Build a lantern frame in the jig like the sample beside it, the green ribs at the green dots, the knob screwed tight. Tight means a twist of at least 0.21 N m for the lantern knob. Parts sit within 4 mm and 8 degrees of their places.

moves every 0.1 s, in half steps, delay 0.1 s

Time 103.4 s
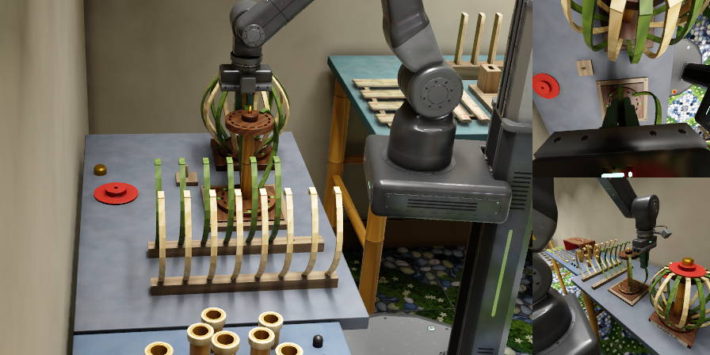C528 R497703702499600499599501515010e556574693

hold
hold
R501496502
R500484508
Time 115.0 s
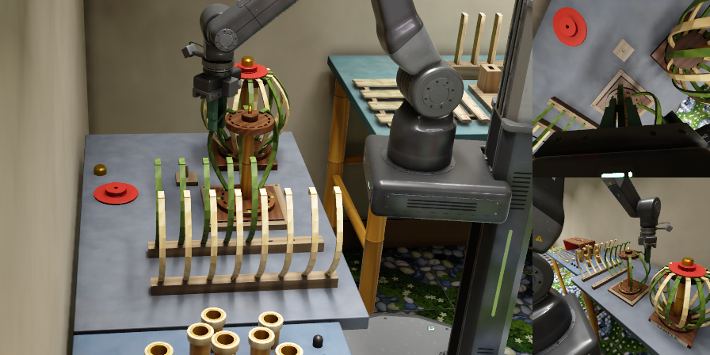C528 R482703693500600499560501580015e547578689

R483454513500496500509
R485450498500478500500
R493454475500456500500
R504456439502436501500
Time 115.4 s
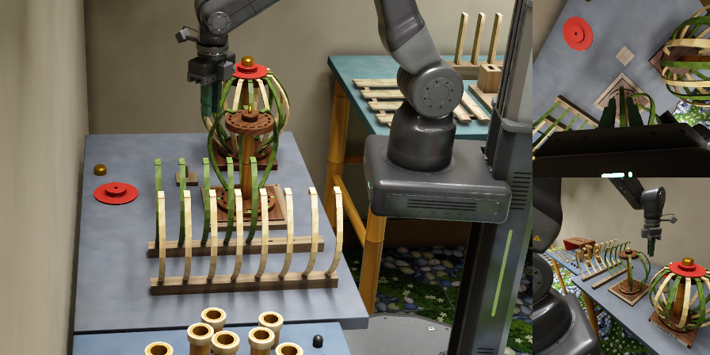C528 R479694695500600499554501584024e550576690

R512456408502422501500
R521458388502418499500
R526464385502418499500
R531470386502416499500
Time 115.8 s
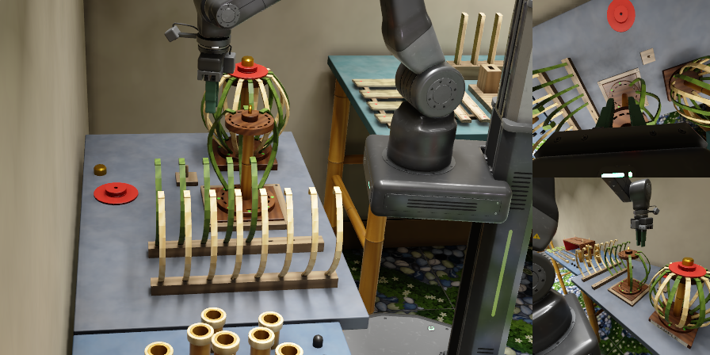C528 R480685677500600501504499600024e556574684

R535476387502412499500
R543486386501410498500
R548498387501406498500
R553514392503406497500
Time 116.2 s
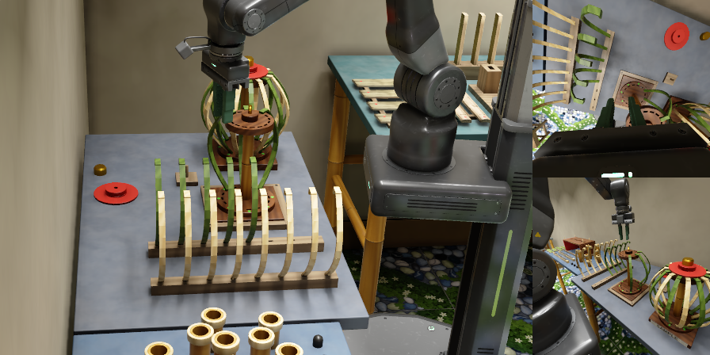C528 R488680652500600503442498582024e562573677

R555528398503408497500
R553544407501412496500
R550558416501416496500
R537564444501432496500
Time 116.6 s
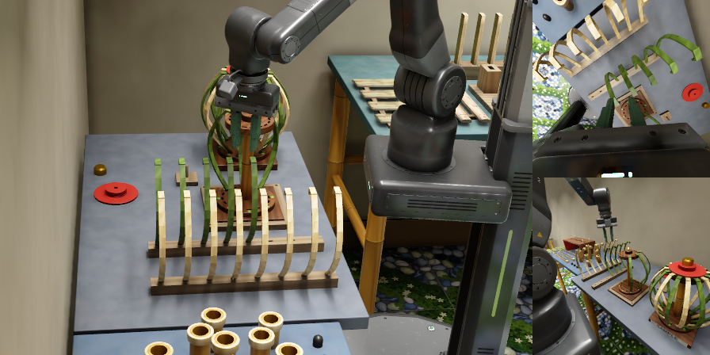C528 R499686630499600505403498526024e564575667

R522562475499450498500
R508554506499470498500
R501548520
R498540523
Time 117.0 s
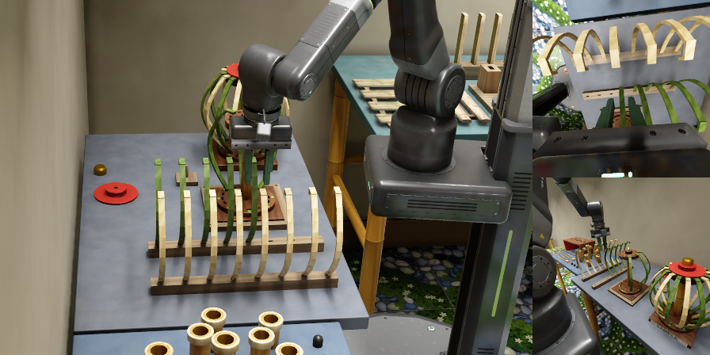C528 R504699622499600506401500486024e561579658

R499530519498500501476
R500518515
hold
hold
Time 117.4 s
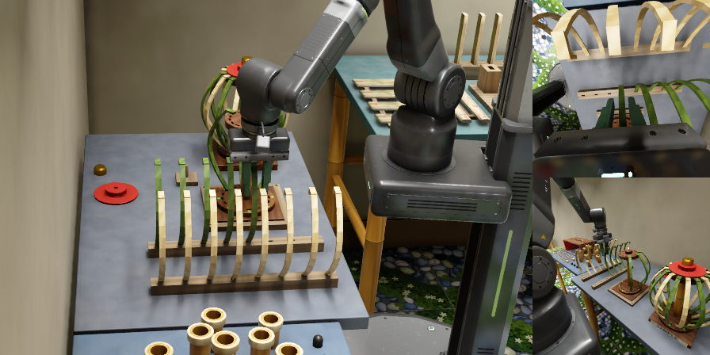C528 R504706626500600505401500485024e558581657

hold
hold
hold
hold
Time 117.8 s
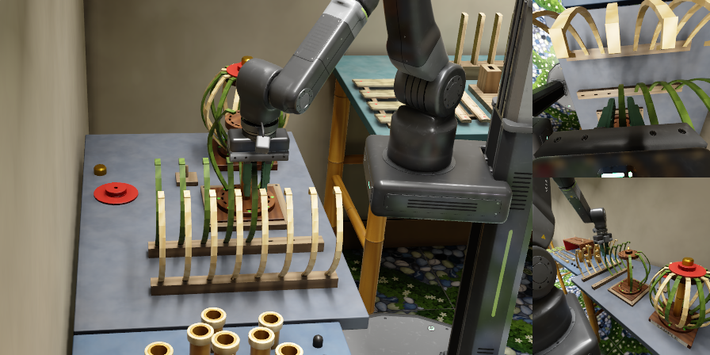C528 R504706626499600505401500486011e558581657

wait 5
R501498504
hold
hold
hold
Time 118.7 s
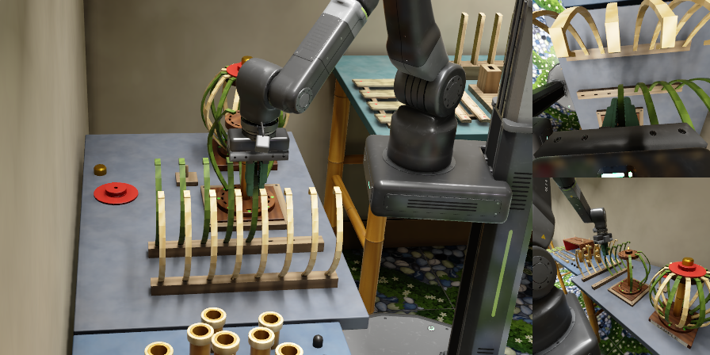C528 R503706626499600505401500486010e558581657

R501484502
R501470502
R501456504501504502500
R501450510501514502500
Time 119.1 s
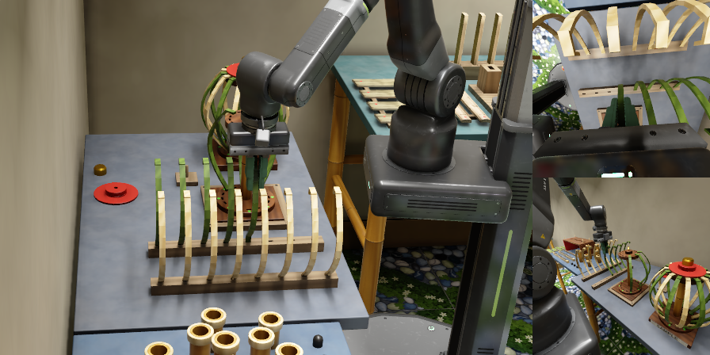C528 R503702627499600505401500486010e560580659

R495446535498536501500
R489450565498560501500
R474458594499580502500
R457468607497594503500
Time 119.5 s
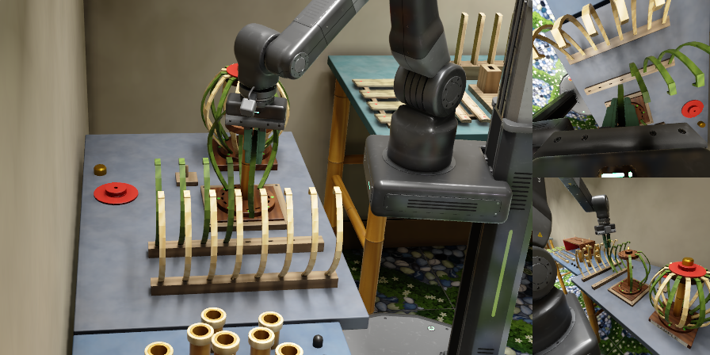C528 R501692636500600504402499519010e564575667

R438482608496598501500
R422496602498596501500
R409510593498588501500
R407522586498578501500
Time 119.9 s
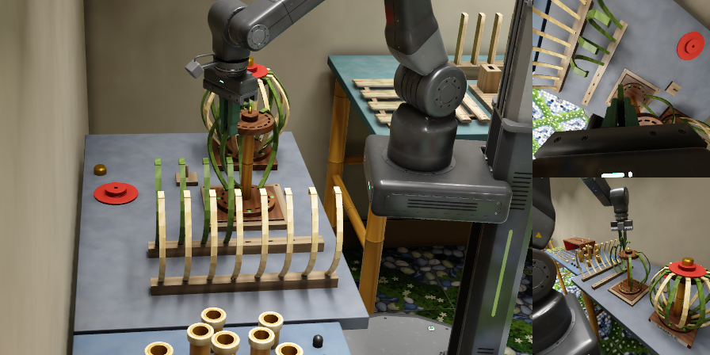C528 R487689658501600501438500579010e560574677

R417534577498566501500
R433538566500552500500
R461534546500536500500
R488528526501524502500
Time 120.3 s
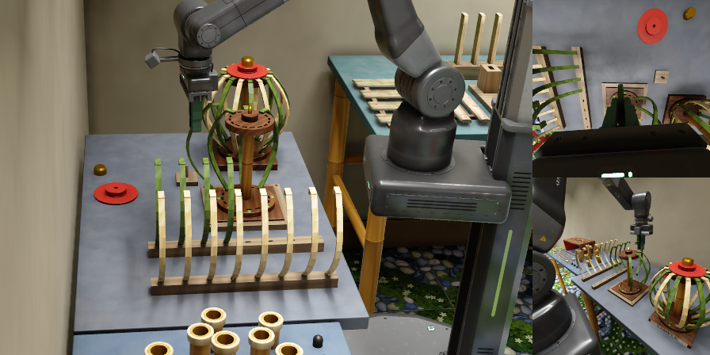C528 R471696674502600499479501598010e545580680

R503514510
R503504503
R501500502500500500500
hold
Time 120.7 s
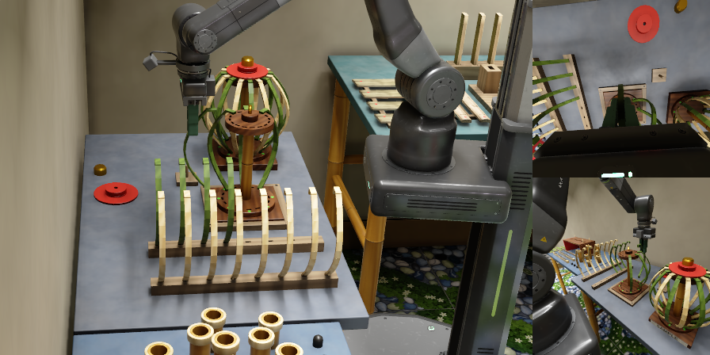C528 R470699676501600499486501599010e542582681

R502498499
hold
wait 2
R504500501
R509500502
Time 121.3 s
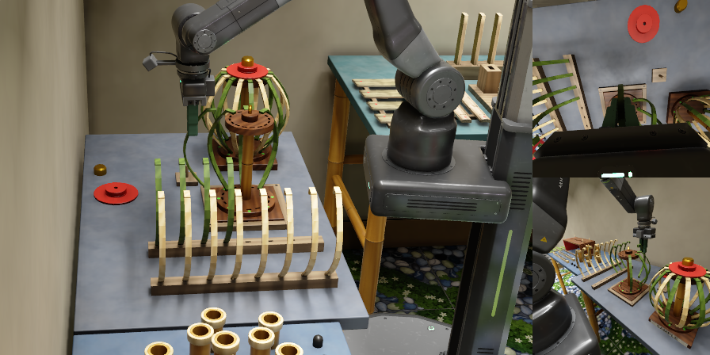C528 R470699676501600499487501599010e542582681

R513500503
R513500503
R513500503
R513498503
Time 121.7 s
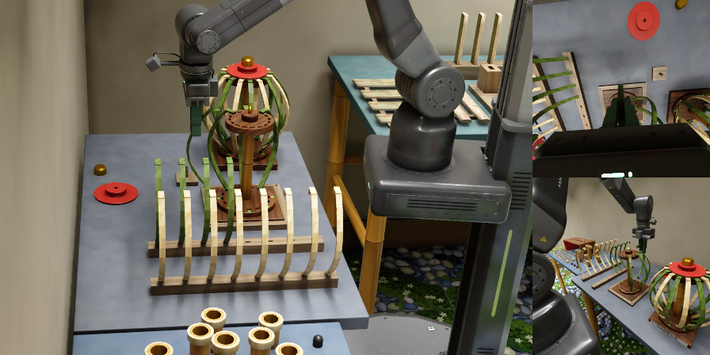C528 R472699676501600499487501599010e543581681

R513498503
R513500503
R513500503
R515498502
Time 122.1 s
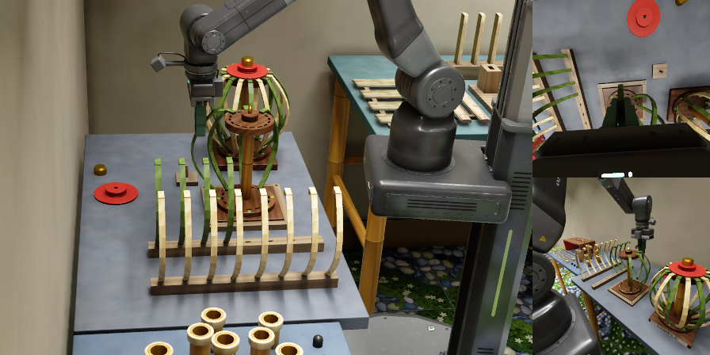C528 R475699676501600499487501599010e544580681

R515498502
R513500503
R509502502
R508502500
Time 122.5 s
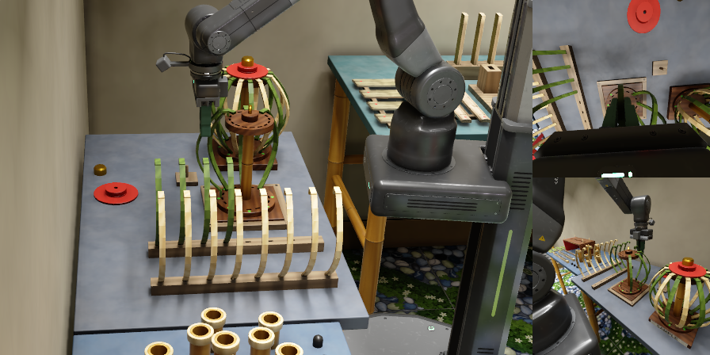C528 R477699677501600499487501599010e546579682

R506502500
R504502501
R502504501
R502504501
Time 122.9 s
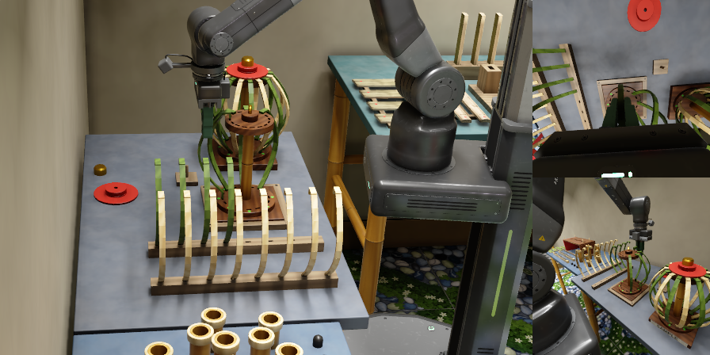C528 R478700677501600499487501599010e546579682

R502502501
R503504503
R503506503
R502508501
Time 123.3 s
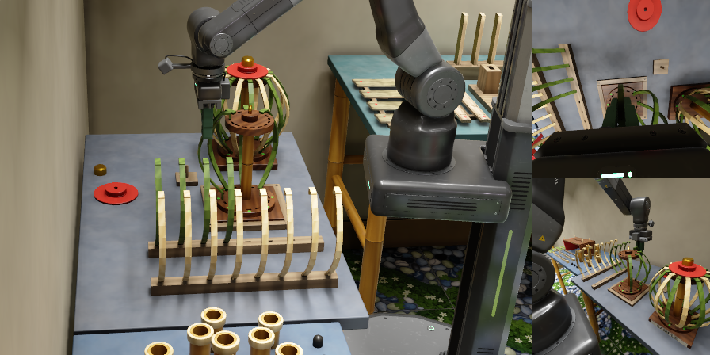C528 R478701677501600499487501599010e546580682

R502498501500500500500
hold
hold
hold
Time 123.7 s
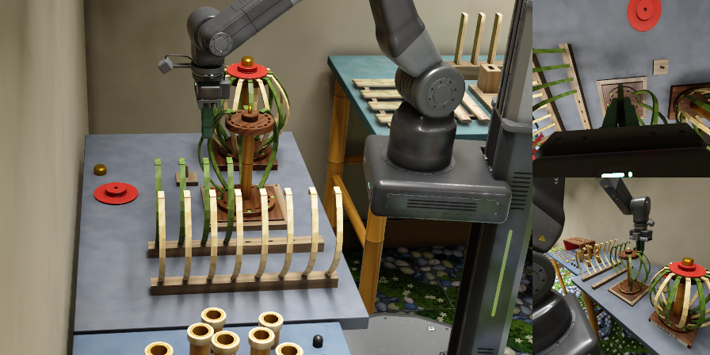C528 R478700677501600499487501599010e546580682

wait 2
R498494501
R494488500
R481490497
R467494494500498500500
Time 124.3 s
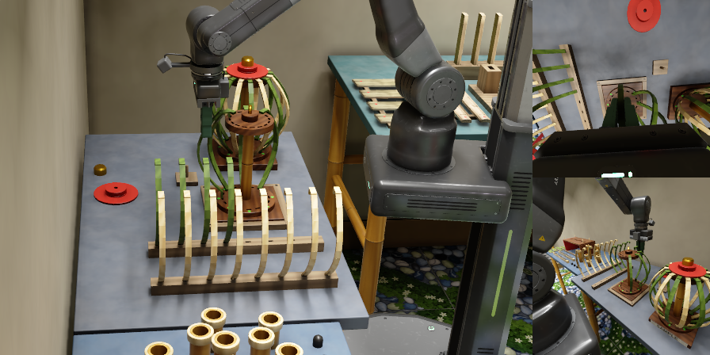C528 R477699677502600499487501599010e546580682

R467498494
R476498496
R489498499
hold
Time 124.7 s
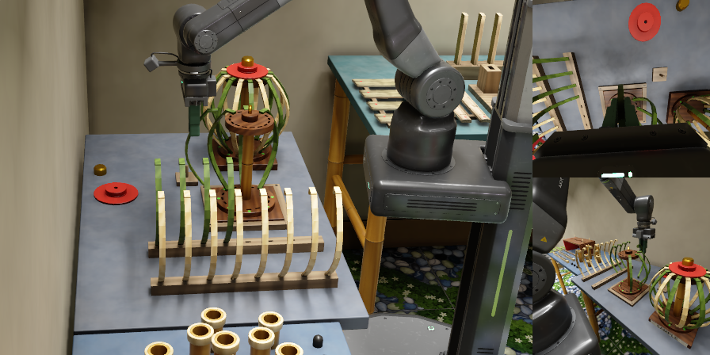C528 R471699676502600499486501599010e542582681

hold
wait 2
R504498501
R509498502
R511500503
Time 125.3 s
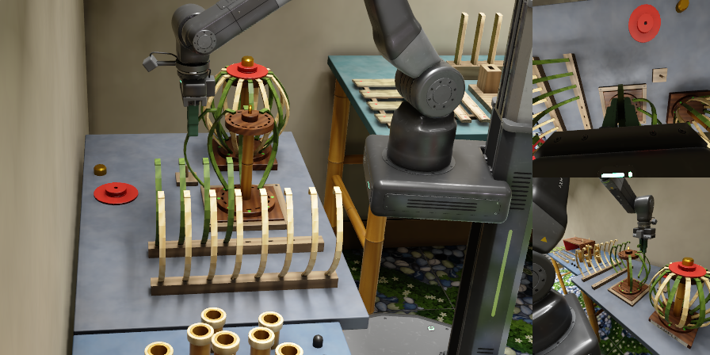C528 R471699676502600499486501599010e542582681

R514500505
R513500503
R513500503
R513500503
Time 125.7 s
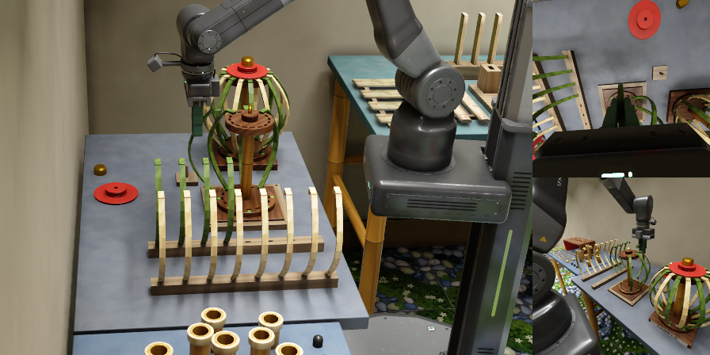C528 R473699676502600499486501599010e543581681

R513498503
R513498503
R513500503
R514500505
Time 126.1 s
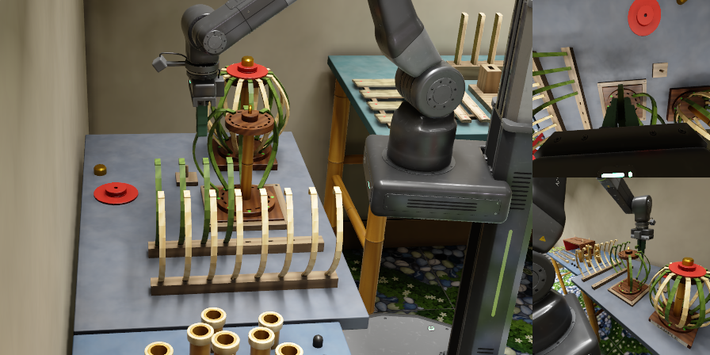C528 R475699677502600499486501599010e544580682

R513500503
R511500503
R507502502
R504502501
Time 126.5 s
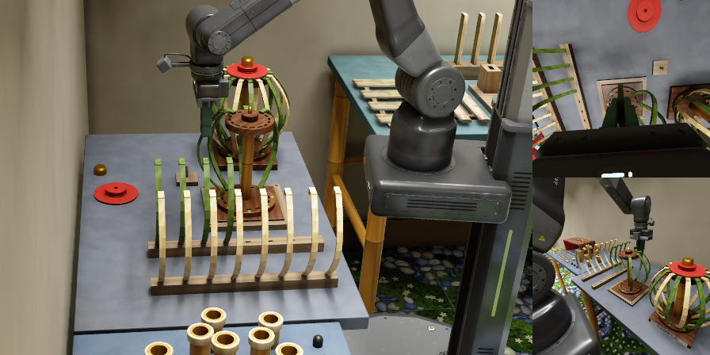C528 R478700677502600499486501599010e546580682

R502504501
R502504501
R502504501
R504502499
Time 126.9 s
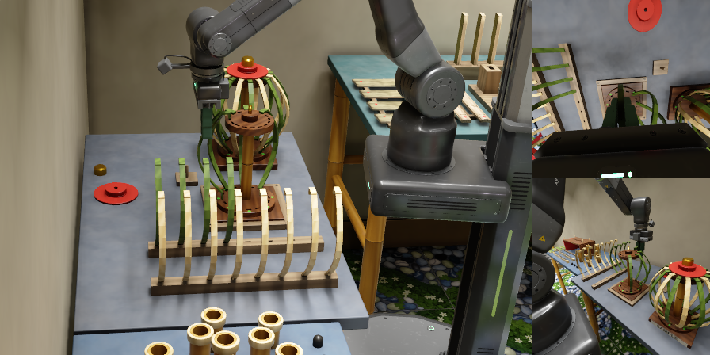C528 R478701677502600499486501599010e545580682

R505502496
R504502499
R504504499
R502506499
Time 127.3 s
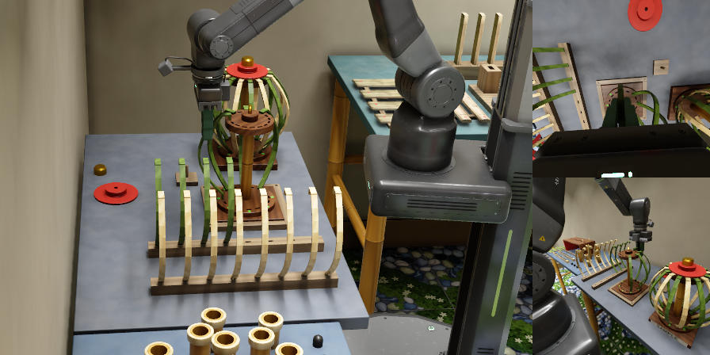C528 R478701677501600500486501599010e545580681

R502508499
R502508501
R502508501
hold
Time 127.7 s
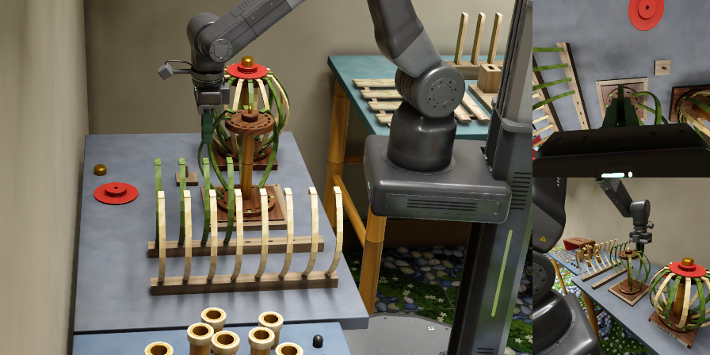C528 R478703677501600499486501599010e544581681

hold
R502498501
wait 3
R502498499500500500510
R502498499500500500505
hold
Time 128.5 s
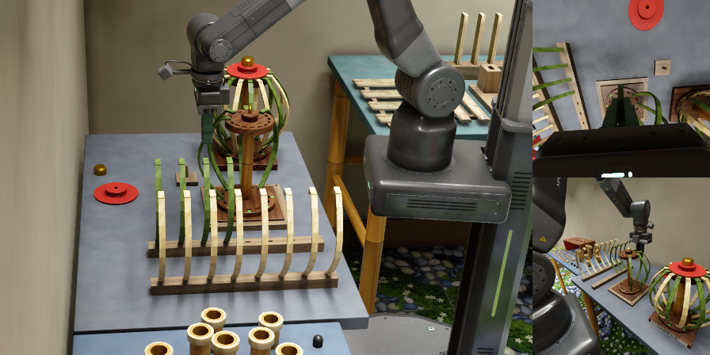C528 R478703677502600499486501599010e544581681

hold
hold
hold
R501498502
R496488501
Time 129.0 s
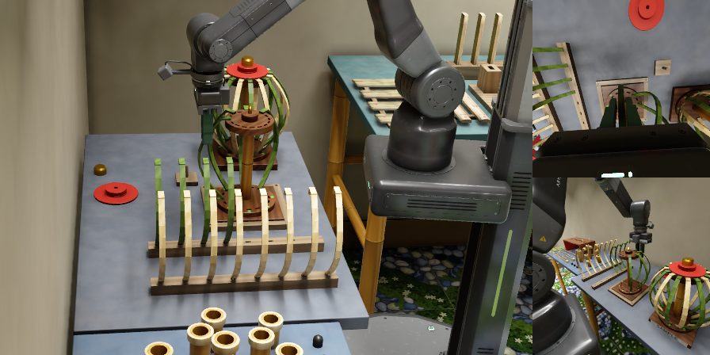C528 R478703676502600499486501599015e544581681

R489478499
R483464498
R480454495500496500509
R489454474500484500500
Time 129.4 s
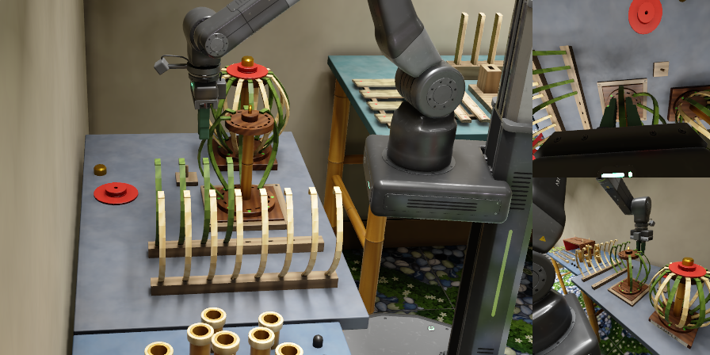C528 R475699676502600499486501599015e545580682

R498458449500470500500
R511458420502456501500
R522456399502444501500
R533458385502432501500
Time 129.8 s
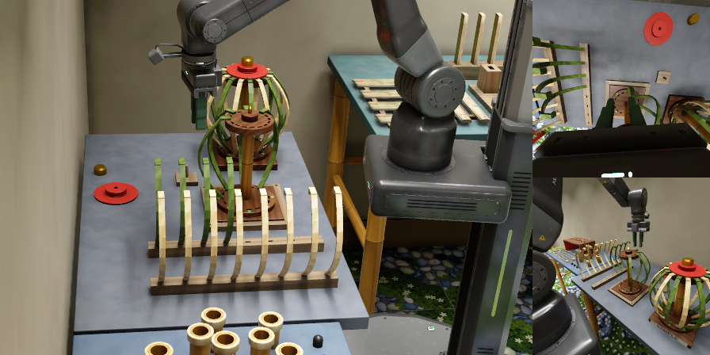C528 R474690666501600500466500594024e549579678

R541466385502422499500
R545486386502412499500
R550506389504406499500
R551534397503406497500
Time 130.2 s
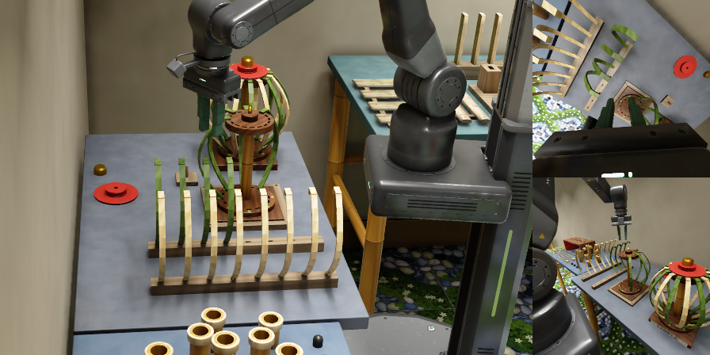C528 R482683641500600503420498560024e556578670

R548556410501412498500
R537564438501426498500
R523558469501444498500
R508552500499468498500
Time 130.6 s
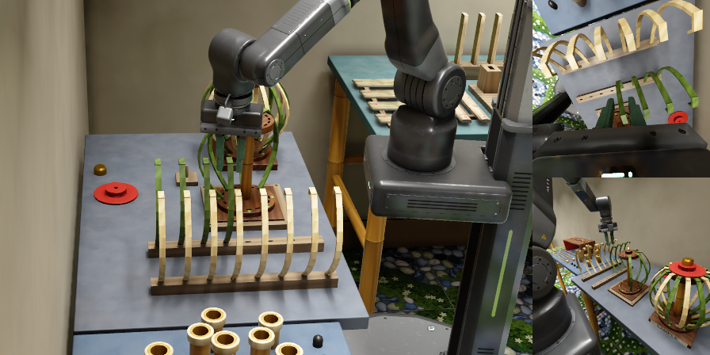C528 R492694622499600506400499500024e556581658

R501548518
R499540525
R499530519498500501476
R501516512
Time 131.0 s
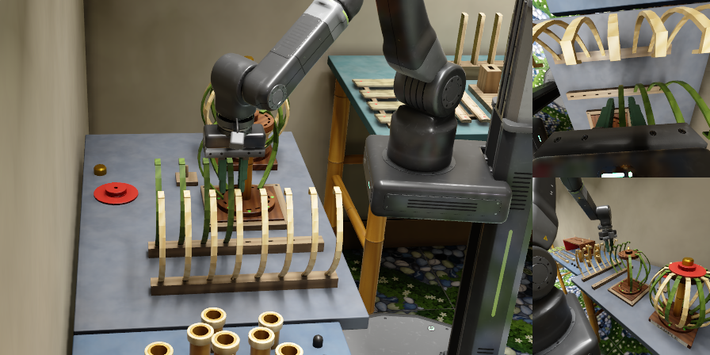C528 R492704623499600506401500486024e553584655

hold
hold
hold
hold
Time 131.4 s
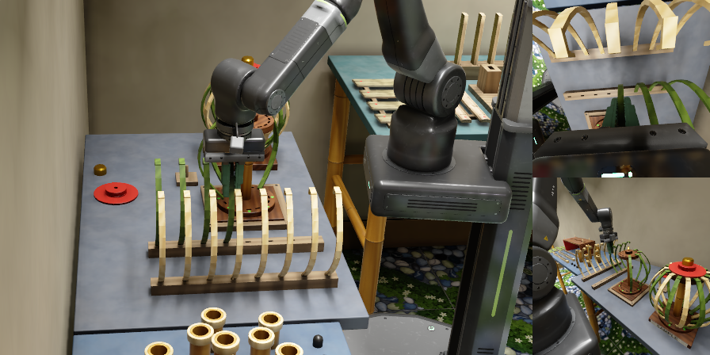C528 R492707625499600505401500486010e552585655

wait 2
R501484502
R501468502
R503452503500506500500
R502446508500512500500
R495444528500528500500
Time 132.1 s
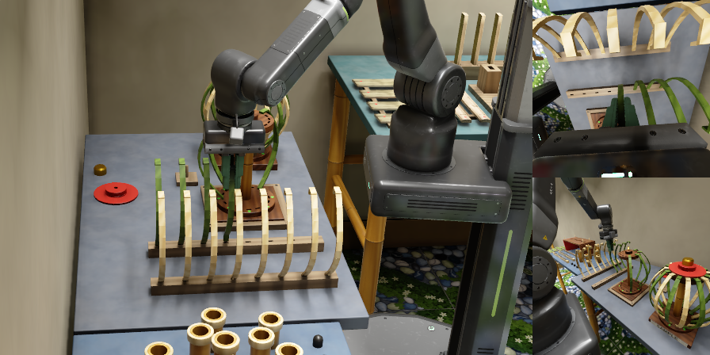C528 R492701625499600505401500487010e554583657

R490452555498544501500
R476472585496560501500
R463496606494572502500
R456520603496568501500
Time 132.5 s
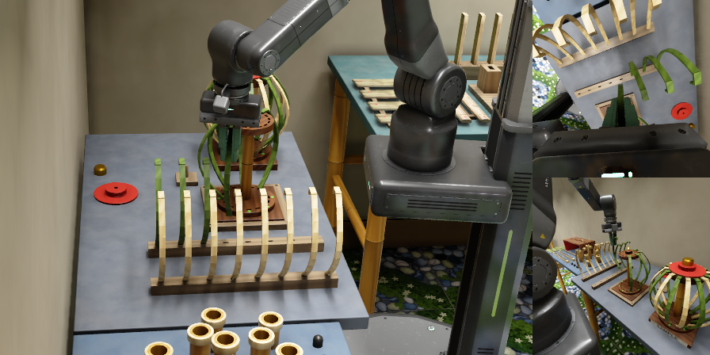C528 R489691636500600503402499518010e557578666

R462532587498556499500
R479532560498538501500
R499524535499522502500
R507512517
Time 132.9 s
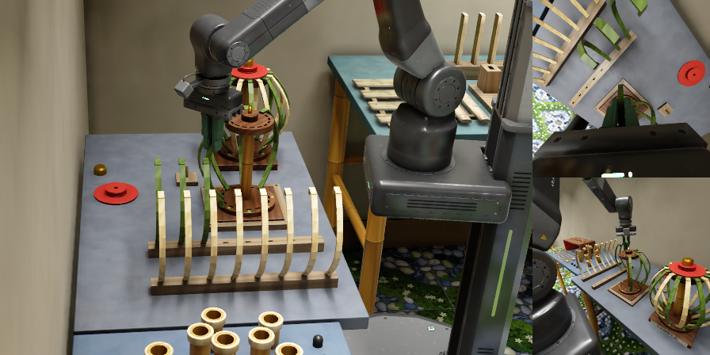C528 R481697654501600500418501557010e550579672

R505504505500502500500
hold
hold
R502498501
